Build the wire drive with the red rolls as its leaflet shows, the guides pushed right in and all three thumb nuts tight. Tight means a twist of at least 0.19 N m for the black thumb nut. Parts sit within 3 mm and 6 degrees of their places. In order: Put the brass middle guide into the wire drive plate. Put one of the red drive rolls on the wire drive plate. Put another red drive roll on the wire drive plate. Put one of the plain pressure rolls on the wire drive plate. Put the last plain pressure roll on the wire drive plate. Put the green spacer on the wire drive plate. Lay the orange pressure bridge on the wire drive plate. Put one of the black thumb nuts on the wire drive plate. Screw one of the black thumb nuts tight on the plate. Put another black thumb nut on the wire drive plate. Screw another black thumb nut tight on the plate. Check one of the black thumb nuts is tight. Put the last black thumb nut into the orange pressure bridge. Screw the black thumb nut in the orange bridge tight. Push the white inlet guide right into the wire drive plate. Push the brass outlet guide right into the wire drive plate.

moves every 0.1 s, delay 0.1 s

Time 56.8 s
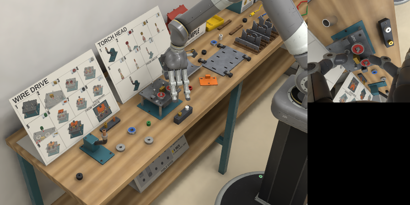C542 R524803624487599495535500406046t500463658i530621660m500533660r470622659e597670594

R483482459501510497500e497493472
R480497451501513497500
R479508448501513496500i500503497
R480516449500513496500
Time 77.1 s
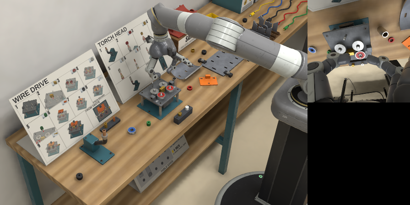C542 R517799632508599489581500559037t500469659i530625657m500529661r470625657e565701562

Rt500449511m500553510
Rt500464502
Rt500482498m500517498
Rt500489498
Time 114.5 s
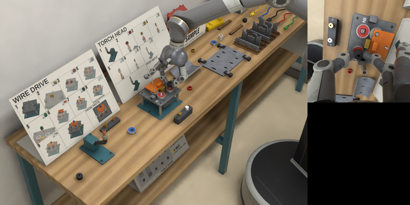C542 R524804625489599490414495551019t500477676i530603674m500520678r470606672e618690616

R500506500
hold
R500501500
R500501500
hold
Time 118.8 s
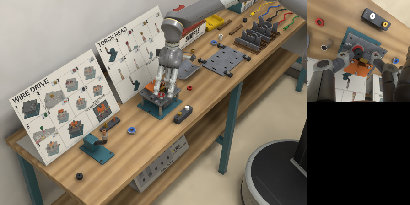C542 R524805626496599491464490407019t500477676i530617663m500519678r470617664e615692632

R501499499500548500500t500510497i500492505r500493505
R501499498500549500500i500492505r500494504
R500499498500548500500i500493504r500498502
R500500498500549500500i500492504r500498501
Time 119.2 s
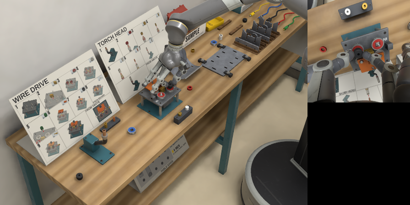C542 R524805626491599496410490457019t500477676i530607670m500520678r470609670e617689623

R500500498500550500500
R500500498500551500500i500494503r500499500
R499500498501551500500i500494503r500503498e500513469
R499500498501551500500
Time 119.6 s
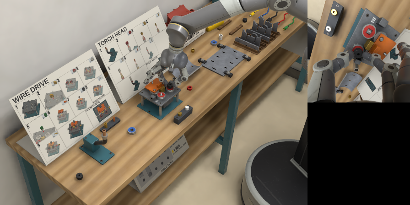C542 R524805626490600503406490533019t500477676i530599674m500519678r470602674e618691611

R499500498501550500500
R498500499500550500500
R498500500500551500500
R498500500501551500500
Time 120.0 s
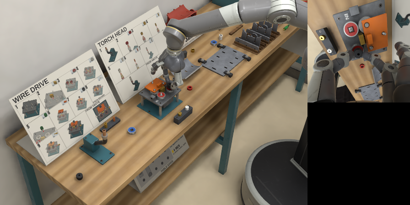C542 R524805625496600509456490589019t500477676i530595676m500519678r470604673e617699601

R498500500501551500500
R498500500500551500500
R499500501500551500500
R499500501500539500500
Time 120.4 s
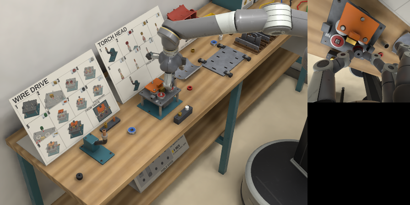C542 R524805625504599510533490594019t500477676i530595676m500520678r470604673e614708597

R499500501500518500500
hold
hold
R500498501500478500500t500508497m500489496r500503498
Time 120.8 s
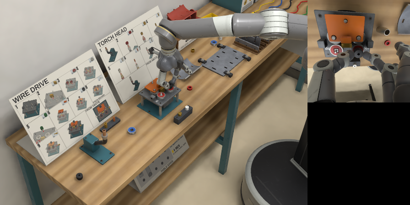C542 R524805625507599508564490576019t500477676i530595676m500520678r470604673e612712596

R500496501500456500500t500503499m500496499r500501499
R500496501500449500500t500499500m500501500r500501500e509481501
R500498501500449500500t500497500m500503500
R501500500500449500500t500496500m500506500r500502499
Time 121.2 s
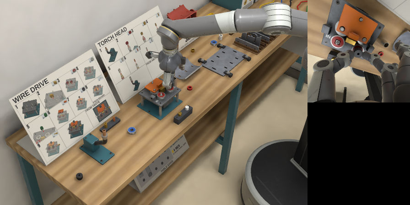C542 R524803625502599510518490598017t500477676i530595676m500518677r470602674e615706597

R501500501500450500500t500496500m500505500
R501499500500450500500i500502499r500501500
R501499500500449500500t500499500i500510495r500506496
R501500500500450500500i500517491r500509494
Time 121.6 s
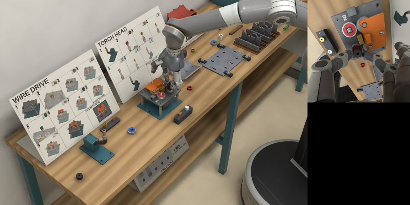C542 R524804625494599509443490582027t500473676i530595676m500524678r470605672e618697602

R500500501500450500500i500518489m500501500r500511492
R500500501499450500500i500515490r500515489
R500499501499451500500i500512491r500511491
R501499501500450500500i500509492
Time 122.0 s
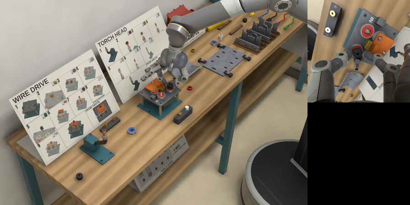C542 R524804625490599502402490517028t500473676i530614666m500524678r470613667e619690613

R500500500500450500500i500506495
R499500500500450500500i500504496r500505496
R499500501500450500500
R500500501499450500500r500505496
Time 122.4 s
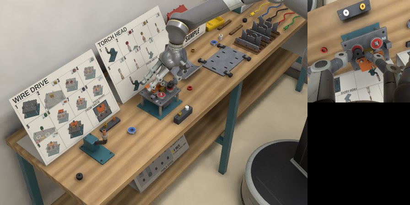C542 R524804625491599495418490444029t500473676i530624657m500525678r470619662e618689624

R500500500499450500500r500505496
R500500500500450499500i500503497r500503497
R500500500500450499500i500503497e492513511
R499501500500450500500i500503497r500502498
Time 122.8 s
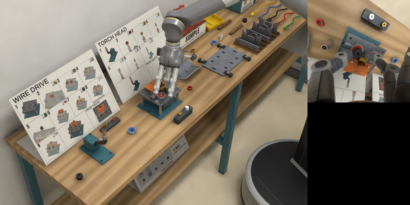C542 R524803625498599490481490402029t500473676i530620661m500525678r470623658e615692634

R500502500500450500500i500503497
R500503500500450500500i500503497r500504496
R499503500500454500500i500503497
R499502500500472500500
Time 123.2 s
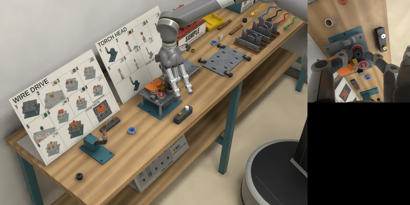C542 R524804625506599491556490418029t500473676i530617663m500525678r470622659e612698638

R500500500500491500500
Rr500503497
Ri500506495
Rt500504500i500509492m500497500r500503497
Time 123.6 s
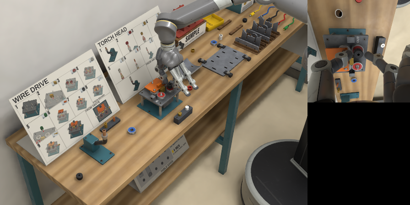C542 R524804626508599493575490434029t500473676i530616665m500525678r470622660e610700639

R500500499500501500500t500505500m500496500
R500500499500505500500t500505500
R500500500500523500500t500502500m500496500
R501500500500541500500t500499500m500496501
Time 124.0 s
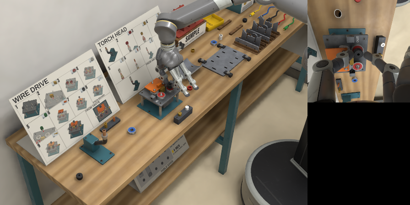C542 R524805625507599493572490432023t500476676i530619662m500522678r470621660e611700638

R501500500500549500500t500501499m500500501
R501500500500550500500t500506498i500504497m500495498r500503498
R501500500500550500500t500510497i500500499m500490496r500499501
R501499499500551500500t500512496i500495504m500486494r500494505
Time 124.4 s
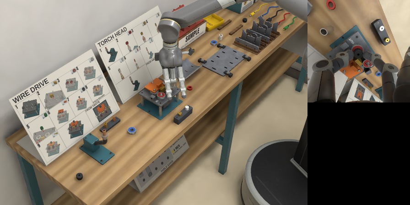C542 R524805625501599490512490401022t500475676i530620661m500521679r470621660e613695636

R501499499500551500500i500492506r500492506
R501500499500550501500i500492506r500491507
R501499499500550501500i500492506r500493505
R501499498500550500500i500492505r500492505e505496473
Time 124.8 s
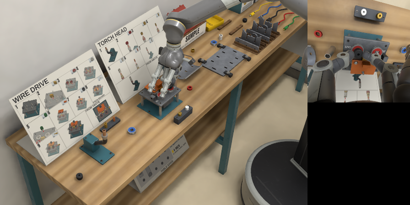C542 R524805626494599492438490422019t500477676i530614666m500519677r470614666e616690629

R500500498500550500500i500492505
R500500498500550500500i500493504r500494504
R500499498500550500500t500510497i500492504r500493504
R499500498501550500500
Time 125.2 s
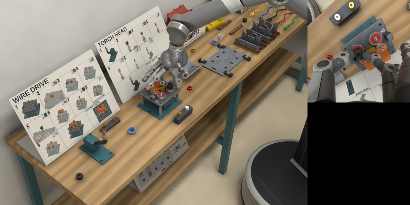C542 R524805626490599498401489488019t500477676i530605671m500519677r470606671e618690618

R499500498501550500500i500494503r500497501
R499499499500549500500i500494503r500497501
R499500499500549500500
R499500499500550500500r500496502
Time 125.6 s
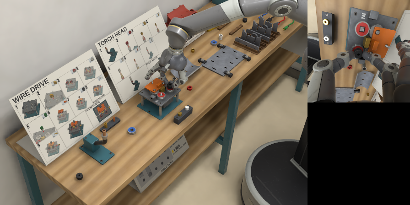C542 R524805625492599506421490560019t500477676i530598675m500519677r470600674e618694606

R499500499501550500500r500495502
R498500499501550500500
R498500500500550500500
R499500500500550500500
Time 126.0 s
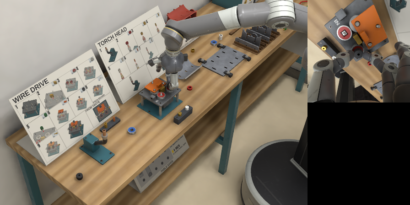C542 R524805625499599510486489598019t500477676i530595676m500519677r470595676e616702598

R499500501500550500500
R499500501500547500500e492522496
R499500501500528500500
R500500500500509500500
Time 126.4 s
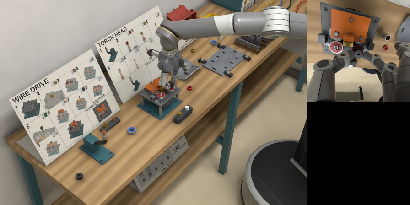C542 R524805625506599508558490581019t500477676i530595676m500519677r470594676e613712596

R500499501
hold
hold
hold
R500497500500478500500t500505499m500493498
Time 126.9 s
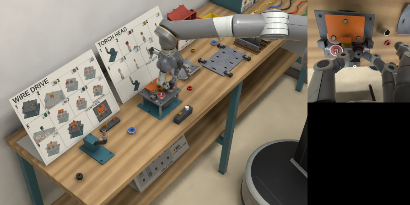C542 R524805625507599508564490576019t500477676i530595676m500520677r470594676e613713596

R500496500500457500500t500501500m500500501
R500496501500450500500t500499500m500501500
R501498501500449500500t500497500m500504500
R501500500500450500500t500496500
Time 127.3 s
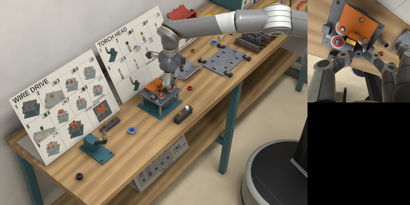C542 R524804625502599510517490598019t500477676i530595676m500520678r470594676e615707597

R501500500500450500500
R501500500500450500500
R501499500500450500500i500512493m500501500r500513494
R501499500500450500500i500518490m500501500r500520489
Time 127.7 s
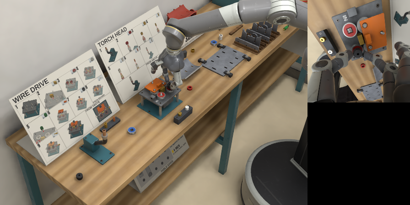C542 R524804625494599508443490582026t500473676i530595676m500523678r470594676e618697602

R501500500500450500500i500520488m500501500r500520488
R500500501500450500500i500518487m500501500r500515490
R500499501500451500500i500513490r500512491
R500499501500450500500r500508493
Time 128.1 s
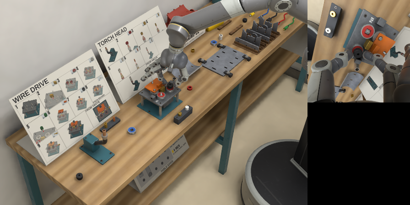C542 R524804625490599502402489518028t500473676i530615664m500524678r470616664e619690613

R500500501499450500500i500505496r500505496
R500500501499450500500
R500500501500450500500r500502498
R500500500500450500500e494507519
